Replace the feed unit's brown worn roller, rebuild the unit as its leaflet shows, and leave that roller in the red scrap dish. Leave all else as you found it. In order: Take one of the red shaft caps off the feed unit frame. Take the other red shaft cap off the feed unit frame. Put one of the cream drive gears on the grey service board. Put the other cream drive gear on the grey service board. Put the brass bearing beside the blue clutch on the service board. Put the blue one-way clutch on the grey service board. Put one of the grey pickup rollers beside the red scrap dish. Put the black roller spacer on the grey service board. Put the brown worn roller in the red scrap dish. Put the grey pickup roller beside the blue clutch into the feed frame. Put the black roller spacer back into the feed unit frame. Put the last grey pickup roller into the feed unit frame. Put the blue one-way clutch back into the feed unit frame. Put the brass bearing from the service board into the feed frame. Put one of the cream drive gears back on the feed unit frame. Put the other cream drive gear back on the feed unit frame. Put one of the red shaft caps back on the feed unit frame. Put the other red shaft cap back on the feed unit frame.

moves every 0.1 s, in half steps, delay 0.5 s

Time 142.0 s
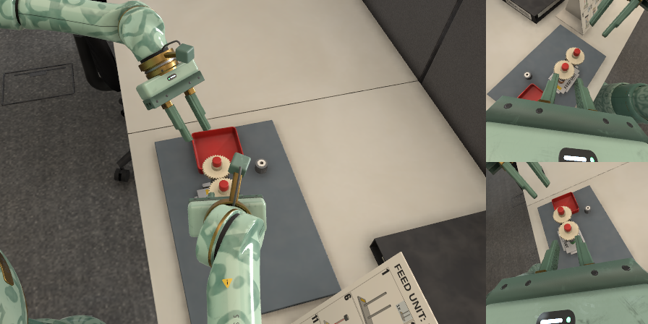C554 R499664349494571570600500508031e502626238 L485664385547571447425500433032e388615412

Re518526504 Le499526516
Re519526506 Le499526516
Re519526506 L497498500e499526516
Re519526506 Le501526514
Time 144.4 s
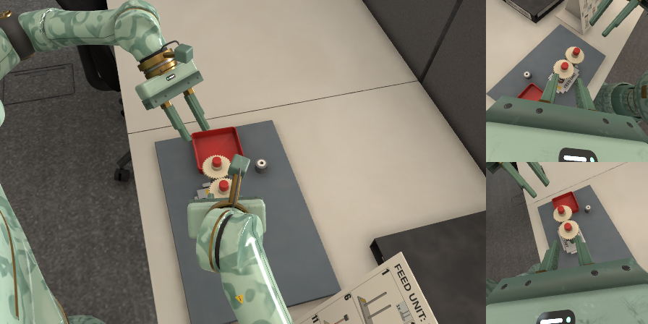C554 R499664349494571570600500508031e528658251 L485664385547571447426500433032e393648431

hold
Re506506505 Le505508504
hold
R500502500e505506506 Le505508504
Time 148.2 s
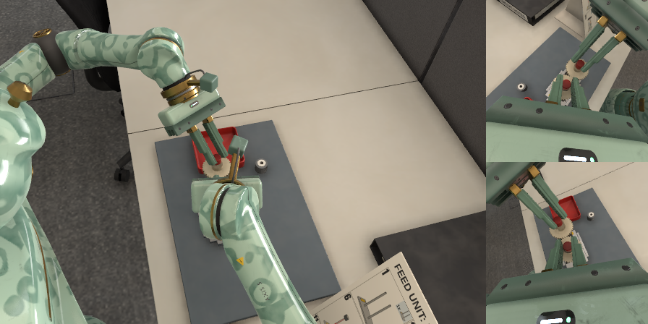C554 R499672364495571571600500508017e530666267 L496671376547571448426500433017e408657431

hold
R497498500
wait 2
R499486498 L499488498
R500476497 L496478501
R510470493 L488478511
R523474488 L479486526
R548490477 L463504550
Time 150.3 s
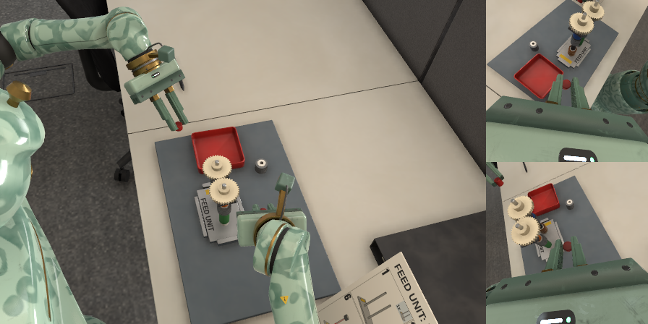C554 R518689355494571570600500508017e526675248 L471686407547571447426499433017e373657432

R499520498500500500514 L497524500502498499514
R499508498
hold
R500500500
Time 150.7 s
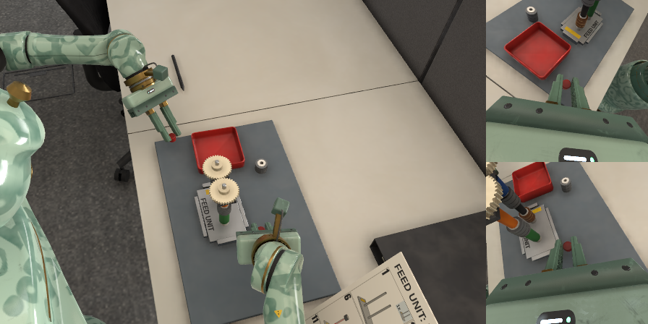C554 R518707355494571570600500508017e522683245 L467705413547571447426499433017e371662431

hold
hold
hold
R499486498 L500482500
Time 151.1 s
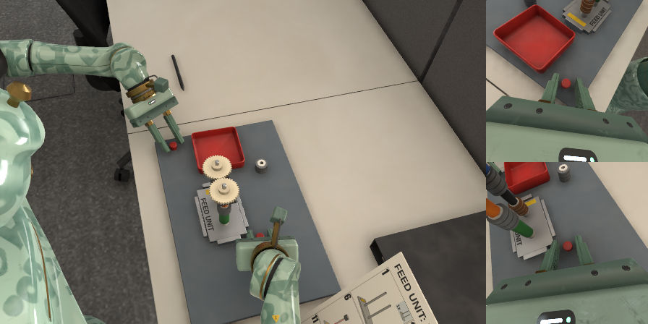C554 R517711355494571570600500508031e521684245 L467710413548571448426500433031e370663430

R499470498 L500460497
R499448498 L501432494
R500428500 L506410491
R500416500 L516406475
R497412500 L530412457500502500504
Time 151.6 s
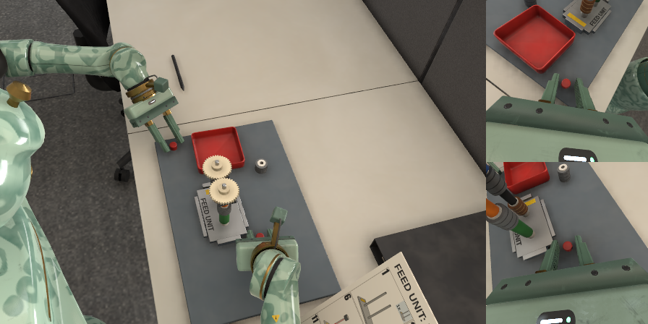C554 R518710355494571570600500508031e521683245 L467709413548571448426500432031e370662430

R487412500 L544428439
R473416500 L551444429
R454430502 L555454421e575498506
R438446504500500500504 L557458419
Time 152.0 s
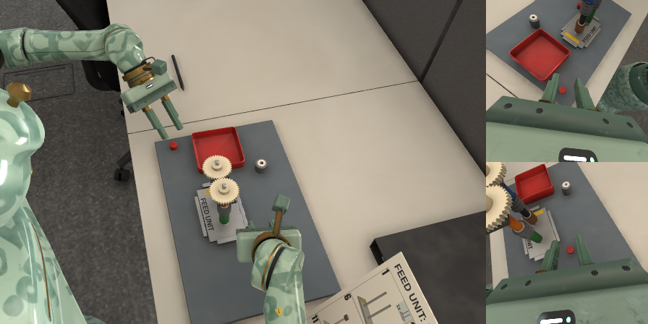C554 R518696355494571571600500508031e525677247 L469692410548571448426500432031e371658432

R433464511 L555464423
R438480517 L551470429
R458496524 L542486443
R479508528 L533502458
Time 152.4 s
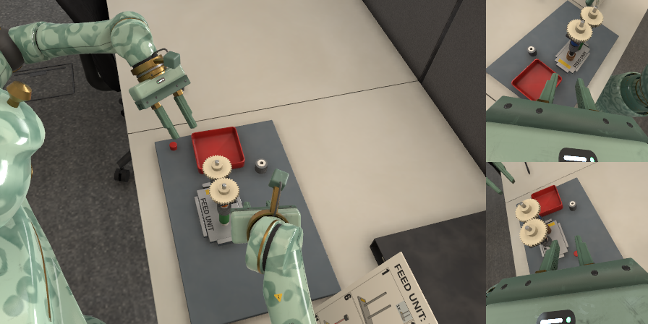C554 R512678355495571571600500508031e530669252 L480679396547571448426500433035e385657434

R489512528 L524512469
R495510524 L519512476
R497506512 L509506486
R500502503 L502502496
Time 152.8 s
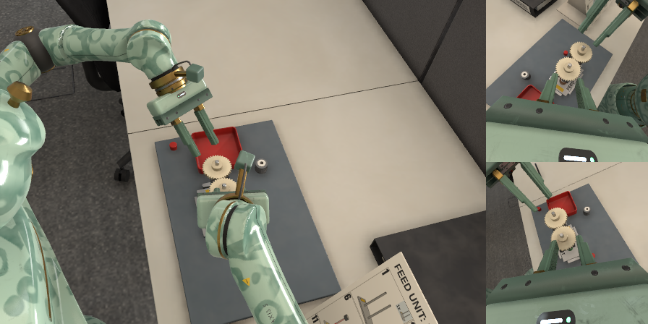C554 R500674359495571571600500507035e531667262 L491673381547571448426500433035e401657432

hold
R500498500500500500465 L500500500498500501465
hold
hold
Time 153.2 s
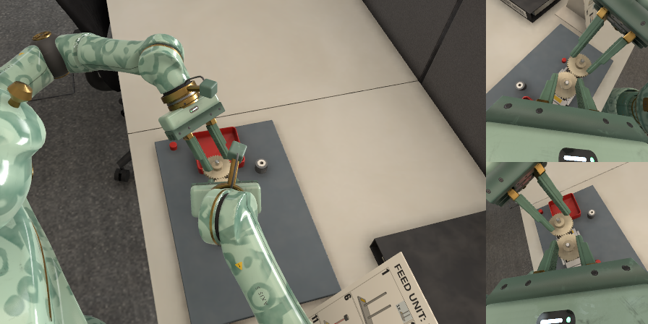C554 R499676364495571570600500508035e530668266 L496676376547571448426500433035e406659431

R499500498
hold
hold
R499490498 L499490498
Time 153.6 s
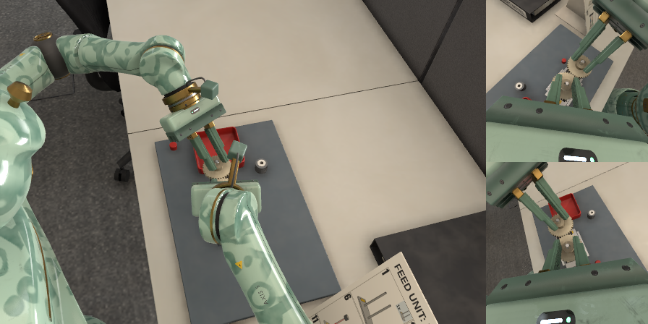C554 R499676364494571570600500508020e530668267 L496676376547571448426499433020e407659431

R499478498 L499478498
R499460498 L499462498
R498450497e505474514 L501452502
R502454486e504480502 L508460514
R508468471 L517478530
R519488448 L534504552
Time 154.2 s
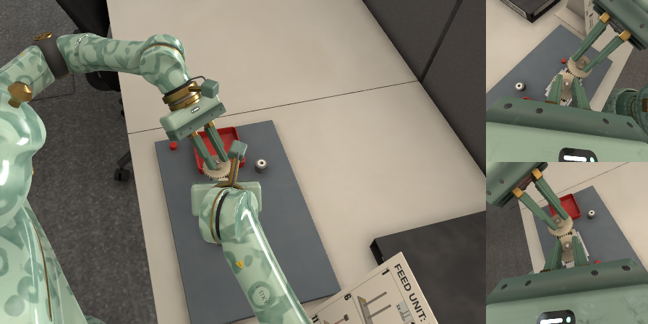C554 R499674364495571570600500508020e530667267 L496674376547571448426499433019e407658431

R524508429500498500500 L547524572502498499500
R523530425 L554532582
R519550433 L554534585
R513570455 L553544583
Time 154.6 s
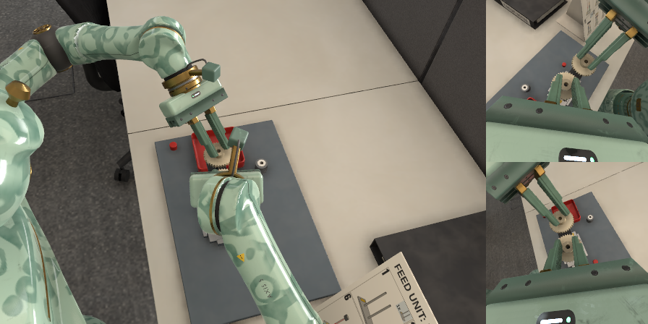C554 R500665361495571570600500508020e531662267 L498666379547571447426499433019e409654431

R508582474 L549554578
R503590488 L543568570
R501590494 L537580560
R499590498 L529592546
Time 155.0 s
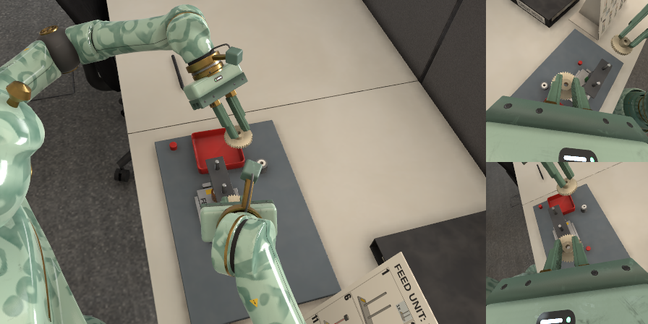C554 R505671346494571571600500508020e530666248 L509672396547571447426499433019e414654429

R500588500 L521598532
R499574498 L510590517
R499556498 L503574508
R499536498 L500548503
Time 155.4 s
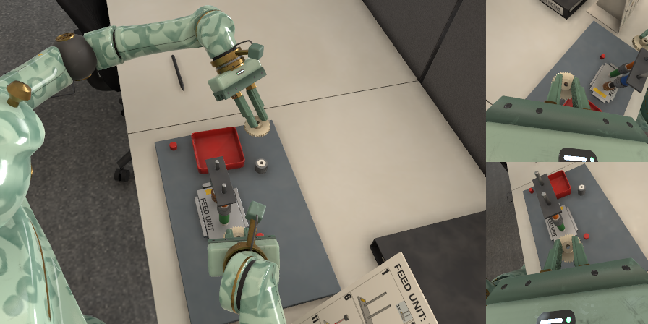C554 R506690342494571570600500509020e524675238 L518686411547571447426499433019e422657425

R500520500500500500515 L500526500500498500516
R500508500
L499504498
hold
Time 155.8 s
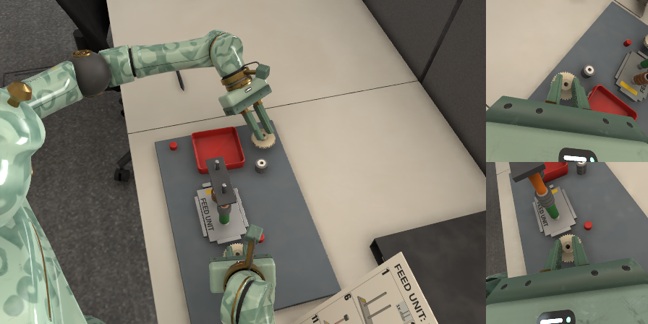C554 R506706342494571570600500509020e519682234 L521705416547571448426500433019e427664421

R499498498
hold
hold
hold
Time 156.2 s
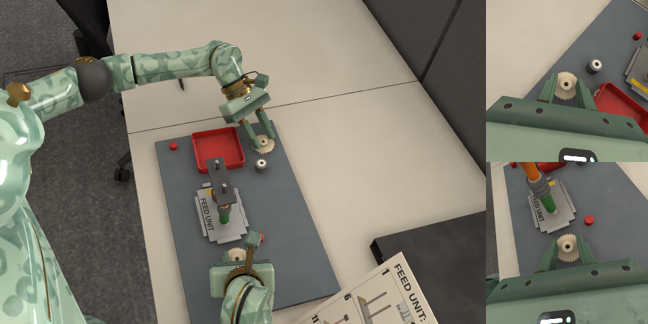C554 R506709342494571570600500509035e518683233 L521709416548571448427500432035e427665420

R499484498 L500484500
R499464498 L499464498
R500436500 L492438493
R498414501 L483420488
R493404510500496500500 L461428474
R488408527500492500517 L440444457500502500500
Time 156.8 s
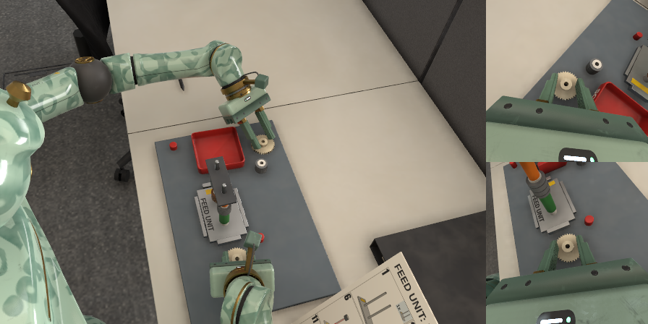C554 R506708342494571570600500509035e518683233 L521708416548571448427499432035e427665420

R480426553500486500500 L427462447
R473446573500482500500 L421472442
R470468580500480500500 L418476441
R474484575500482500500 L418476441
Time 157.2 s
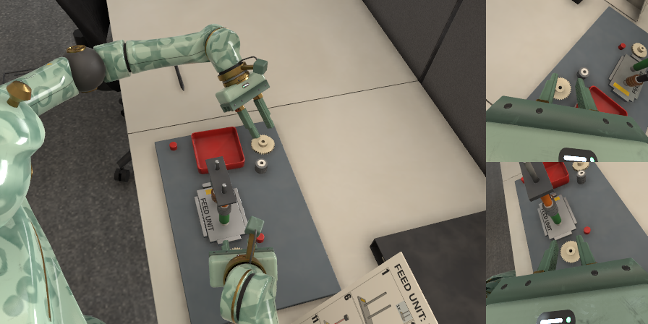C554 R506691343493571570600500509035e524676238 L517693413548571449427500432035e420660425

R480498560500488500500 L421478442
R485508546 L426478445
R489512536 L443484458
R492512526502500499500 L464488472
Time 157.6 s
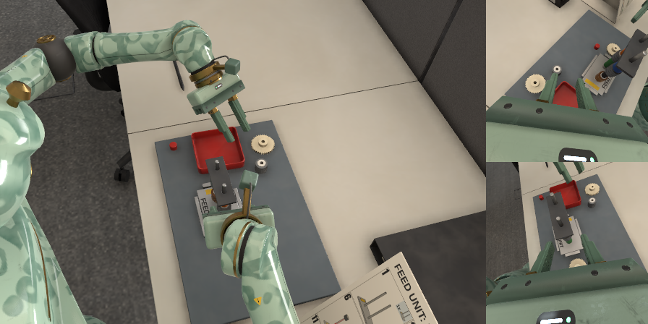C554 R501679357484571569598500522052e529672258 L501687401548571449427501432035e404660431

R495508514 L482496486
L494500495
hold
R500498500500500500460
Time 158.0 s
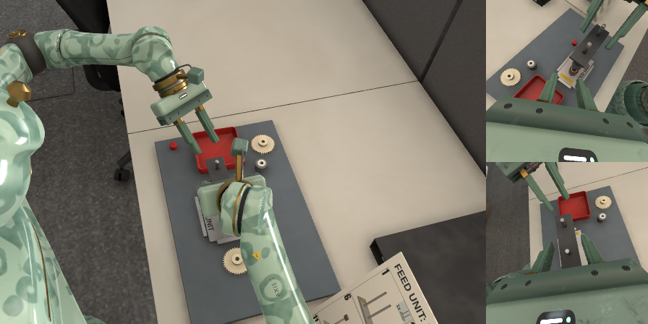C554 R497680369481571567596501527052e528672269 L486682391548571449427501432035e391659433

R500500500500500500460
R499500498500500500462
R499500498 L499498498
hold
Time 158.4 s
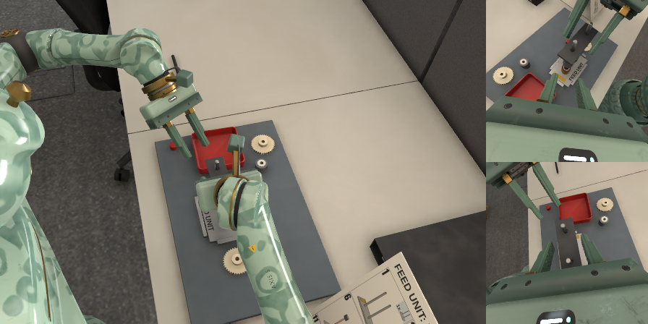C554 R496682370481571568596500527052e527672271 L484682389548571448427500432035e390659433

hold
R499488498
R499476498
R497456500
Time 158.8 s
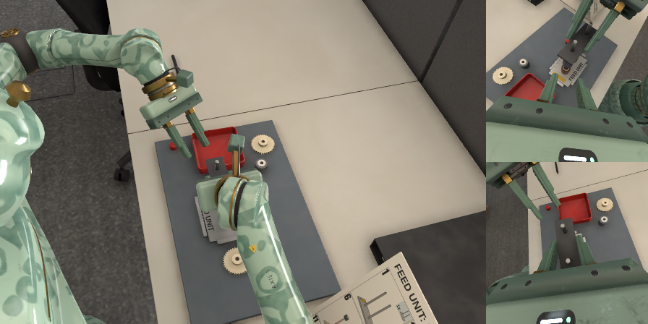C554 R497682370481571568596500527035e527672271 L484682389548571448426500432035e390659433

R499444496
R503448480
R509464458 L502498496500500500494
R519482428 L514492482
R526494405 L526488468
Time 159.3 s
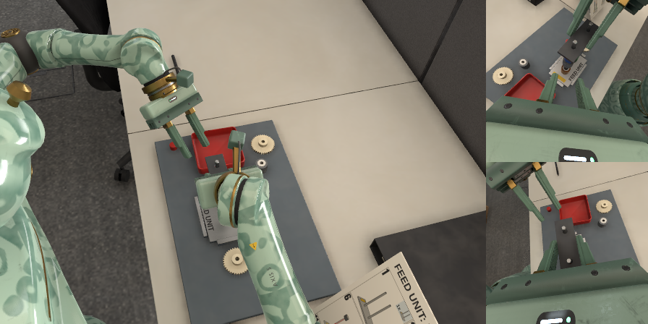C554 R497677370481571568596500527035e528669272 L484682389548571448426500432035e390659433

R529500396e498510391 L539488456
R527500400 L544492449
R520502420 L537500457
R512500446 L527506470
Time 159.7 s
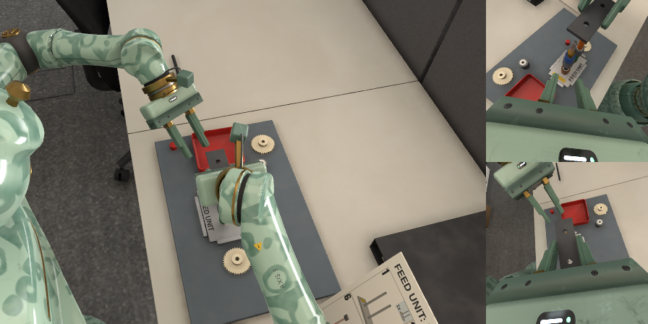C554 R499669362481571568596500527035e531665265 L485681387548571448426500432029e392659433

R505500474 L514506485
hold
hold
L497498500500500500471
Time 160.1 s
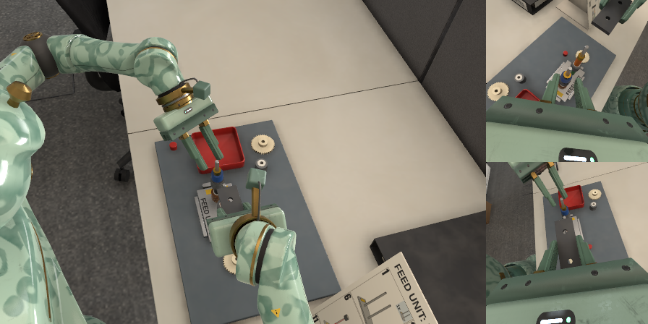C554 R504669341481571568596500527035e530666243 L494680378547571448426500432029e403660431

L499498498
hold
hold
hold
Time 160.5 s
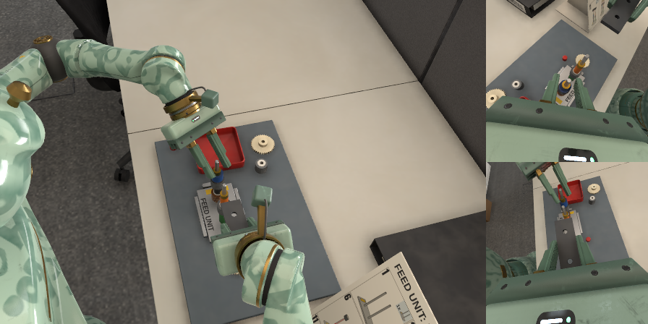C554 R505669338481571568596500527035e529665239 L496681376547571448426500432029e406661430

hold
L500484500
L500468500
L497446500
L497432500
L490448507
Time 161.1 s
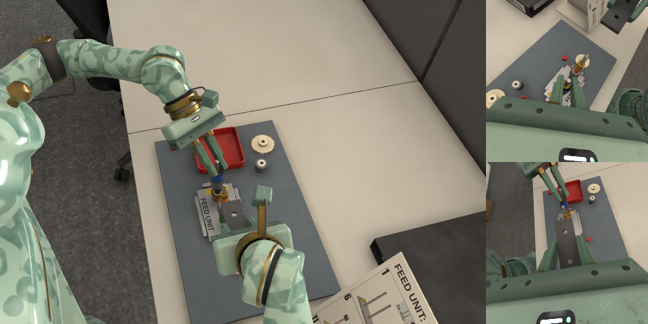C554 R505669338481571568596500527035e529665239 L496681376547571448426500432014e406661430

L480474520
L464502539
L451524555
L441538562
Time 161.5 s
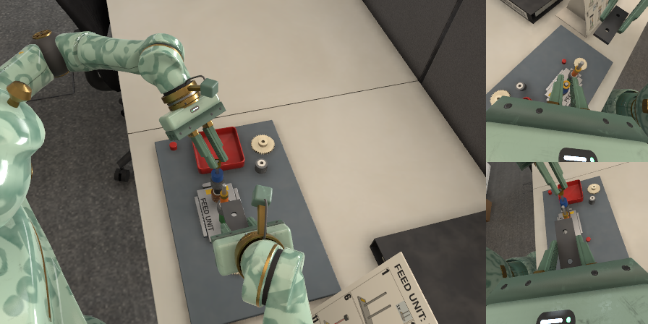C554 R505669338481571568596500527035e529665239 L496671376548571448427500432014e408656431

L440544563
L445552559
L451560555
L458570547
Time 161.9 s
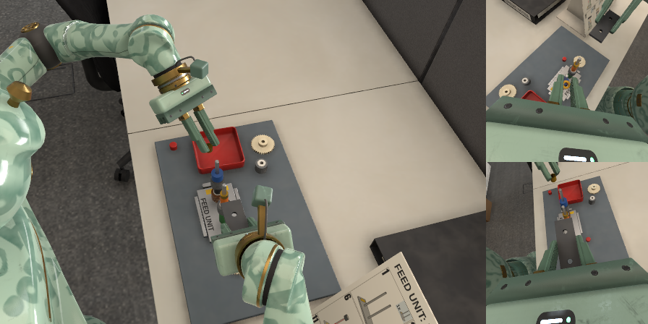C554 R505669338481571568596500527035e529665239 L489670384548571448427500432014e398655433

L463580538
L472588529
L480590520
L490578510500498500500
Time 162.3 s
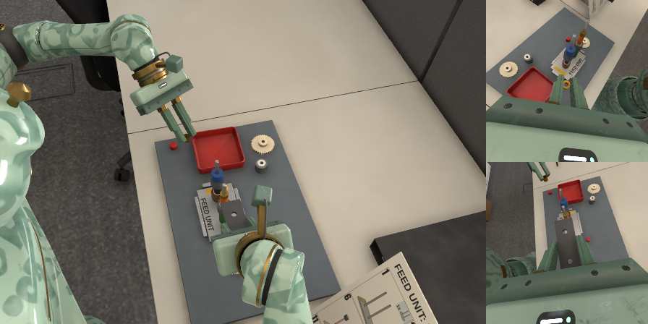C554 R505669338481571568596500527035e529665239 L477681397548571448426500432014e380657433

L495562504
L498540501
L500522500500500500515
L499510498
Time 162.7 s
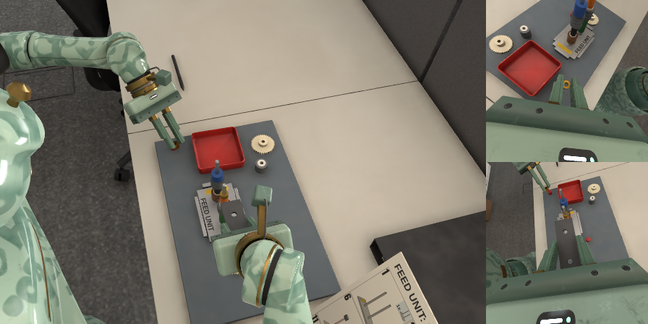C554 R505669338481571568596500527035e529665239 L471698403547571448426499433014e373659432

hold
hold
hold
hold
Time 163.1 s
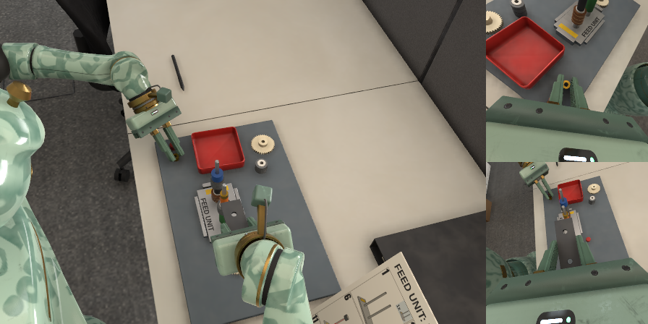C554 R505669338481571568596500527035e529665239 L470709404548571448427499432014e372664430

hold
L500498500
hold
hold
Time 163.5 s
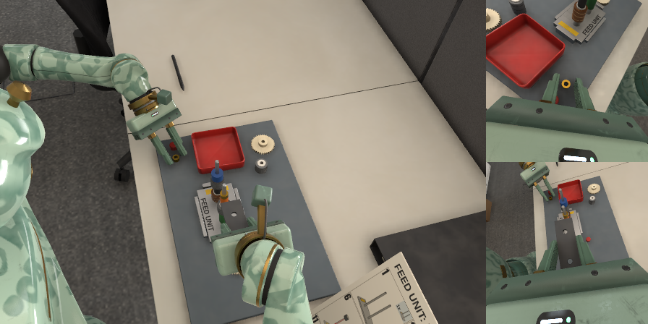C554 R505669338481571568596500527035e529665239 L470710404548571448427499432029e372664430

L499484498
L500464497
L507438492
L515420484
L529420466
L543430450500500500508
L554444439
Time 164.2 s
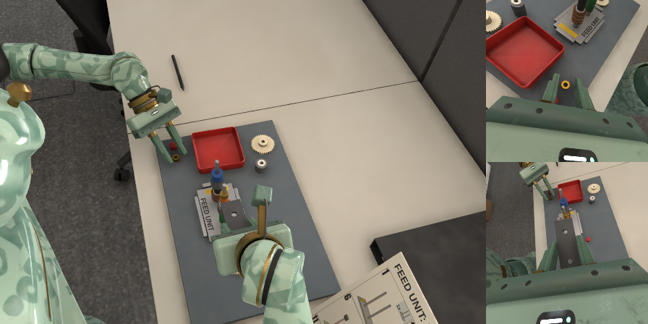C554 R505669338481571568596500527035e529665239 L470707404548571448427499432029e372663431

L559456433
L558466431
L555474436
L546488448
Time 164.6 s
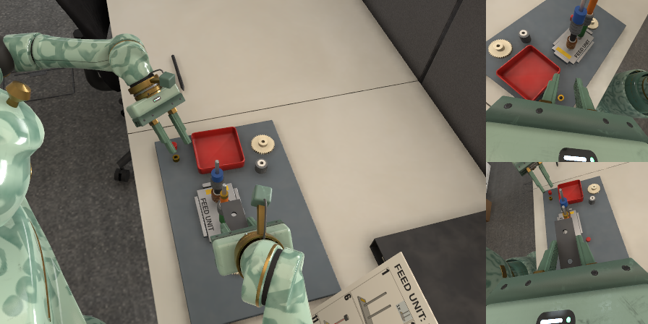C554 R505669338481571568596500527035e529665239 L476691397548571448427499432037e379661432

L534502462
L524510472
L517512480
L509508488
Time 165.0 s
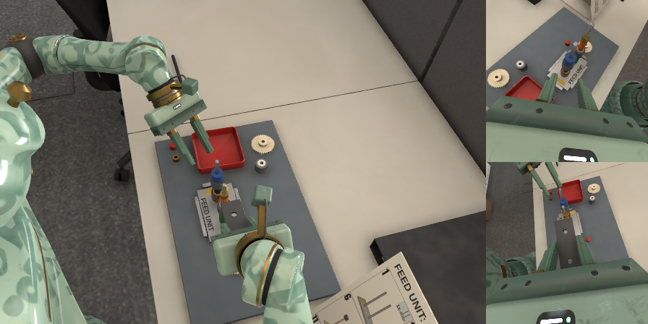C554 R505669338481571568596500527035e529665239 L489683383547571448427499432037e396662432

hold
L499498498
L499498498500502500463
hold
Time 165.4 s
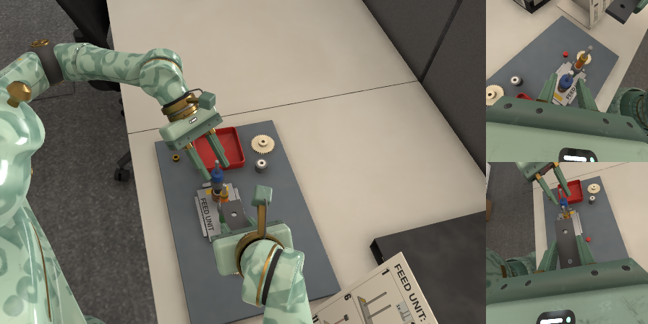C554 R505669338481571568596500527035e529665239 L495685376548571448427499432037e404664430

hold
hold
hold
hold
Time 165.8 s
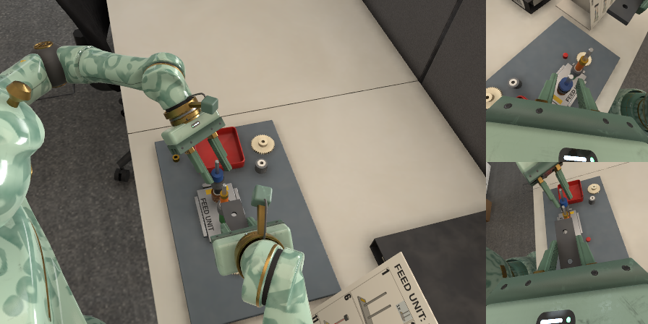C554 R505669338481571568596500527035e529665239 L496685376547571448427499432023e405664430

L498478501
L498454501
L499426498
L500412500
L514434505
L531472512
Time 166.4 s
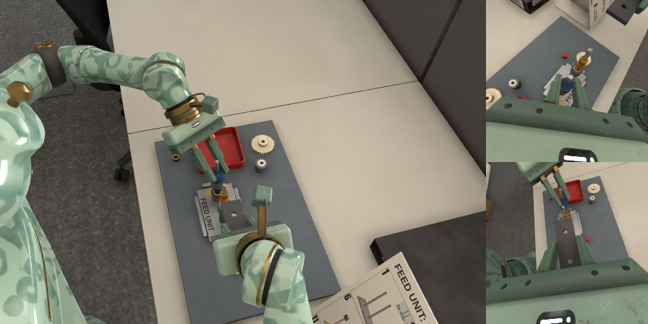C554 R505669338481571568596500527035e529665239 L496685376547571448426499432022e405663430

L556510521
L574534529
L584550532502498499500
L581562531
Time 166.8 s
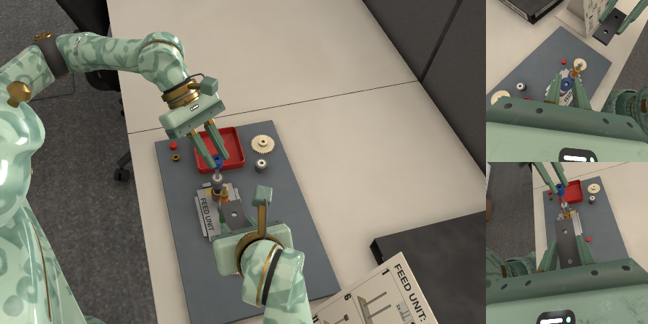C554 R505669338481571568596500527035e529665239 L496669376547571448426500432022e409656431

L572574529
L561586524
L546596518
L532600513
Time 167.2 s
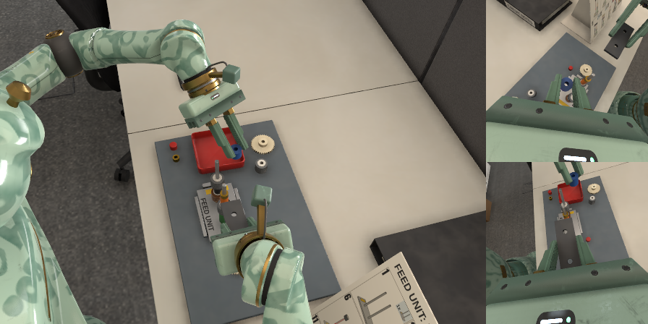C554 R505669338481571568596500527035e529665239 L509672381547571447426498433022e419657427

L518590507
L507574502
L501548502
L500526500502500499515
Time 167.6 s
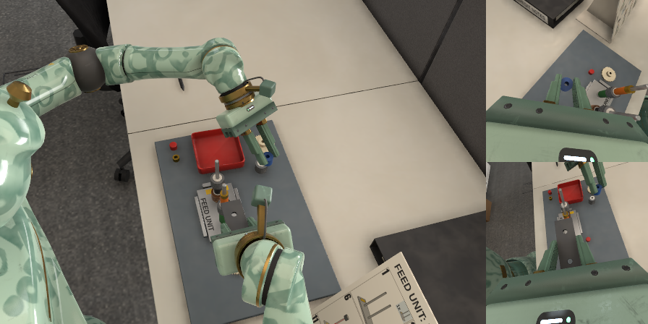C554 R505669338481571568596500527035e529665239 L524689387547571447426499433022e428663420

L500510500
hold
hold
hold
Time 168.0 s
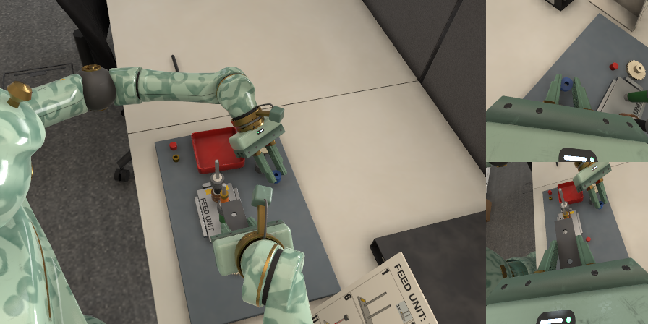C554 R505669338481571568596500527035e529665239 L527707389547571448426499432022e429670416

hold
L499480498
L499458498
L497428500
L496408501
L480416507
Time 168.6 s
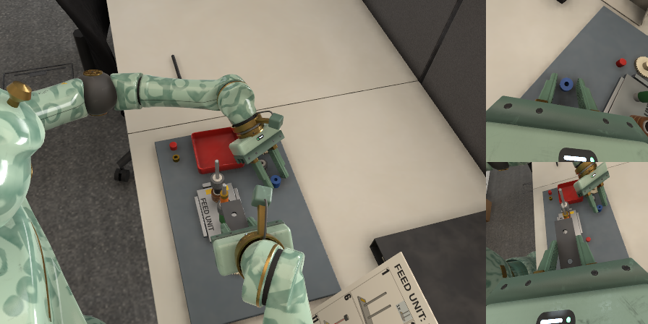C554 R505669338481571568596500527035e529665239 L528710389547571448426500432037e429670416

L458438514498500501504
L428464521
L406482518
L393492498
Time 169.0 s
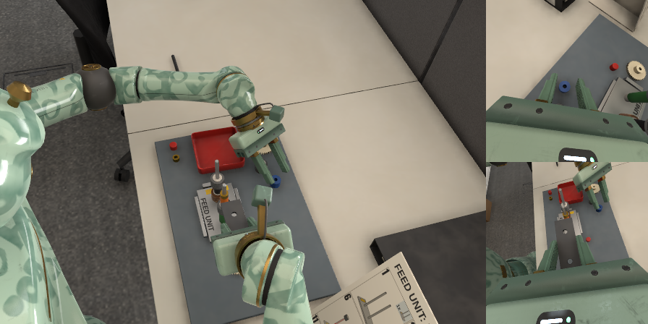C554 R505669338481571568596500527035e529665239 L527698389548571448426500432037e429664419

L395492474
L408494451
L430500440
L463512445
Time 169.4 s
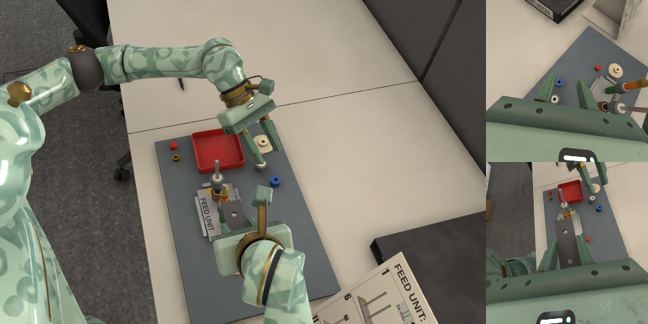C554 R505669338480571568596500527035e529665239 L516687392548571449427500432041e417661427

L493522455
L510528467
L515524476
L509514488
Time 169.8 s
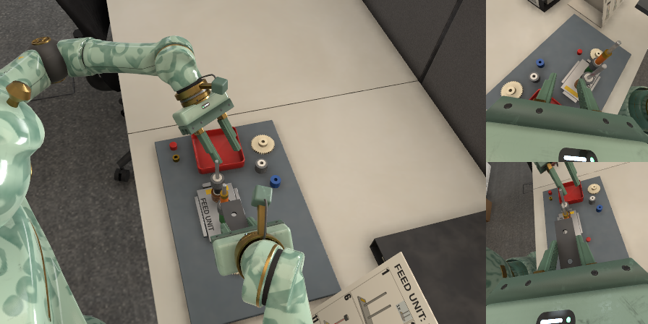C554 R505669338481571568596500527035e529665239 L496686385548571449427500432041e401662431

hold
hold
L497498500499500498460
hold
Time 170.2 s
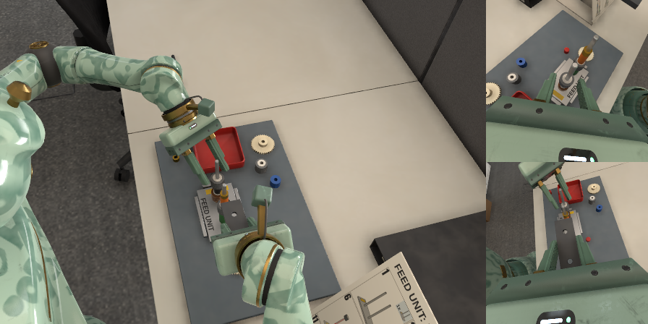C554 R505669338481571568596500527035e529665239 L495690377547571448427500432041e403666430

hold
hold
hold
hold
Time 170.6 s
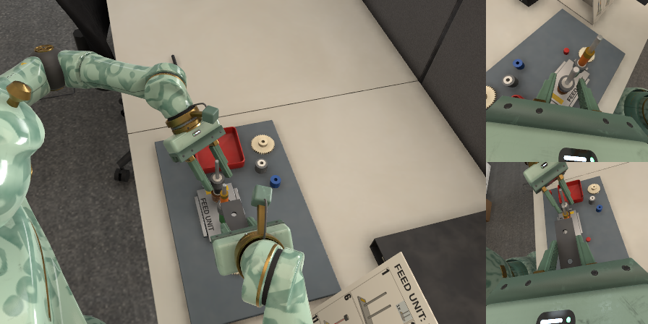C554 R505669338481571568596500527035e529665239 L496692376547571448427499432032e403666429

L499484498
L499464498
L499438498
L500418500
L500410500
L496418501501500502500
